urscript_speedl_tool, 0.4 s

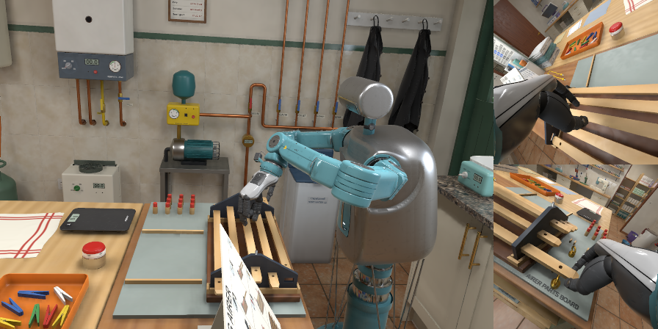R 97 587 1415, 5 94 -34, -99 0 -14, 8, tips 16 31 124, 15 62 125, 7 45 63. L 39 500 1046, 0 100 1, 65 -1 76, 14, tips 15 -26 124, 16 -67 125, 6 -43 74. Base. Camera 1516, 2 31 95, 100 -6 0

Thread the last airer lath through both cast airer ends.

speedl(in_tool([0.026, 0.000, 0.008, -0.01, 0.00, 0.02]), a=5) # right
rq_move(255) # right
set_thumb([0.000, 0.000, 0.000]) # right
set_index([0.000, 0.000, 0.000]) # right
set_middle([0.000, 0.000, 0.000]) # right
speedl(in_tool([0.000, 0.000, 0.000, 0.00, 0.00, 0.00]), a=5) # left
rq_move(219) # left
set_thumb([0.000, 0.000, 0.000]) # left
set_index([0.000, 0.000, 0.000]) # left
set_middle([0.000, 0.000, 0.000]) # left
set_base([0.000, 0.000, 0.000])
